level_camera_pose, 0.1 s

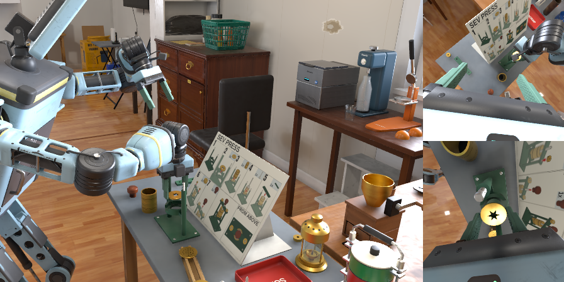R -104 634 1184, 0 100 -1, 88 0 48, 55. L -170 378 1382, 47 85 -23, -45 0 -89, 110. Base. Camera 765, 1 35 94, 100 -2 0
R474659546500600499588500548055 L458595596547585477455500411110 B500500500

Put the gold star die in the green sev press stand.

R474660546500600499588500548051
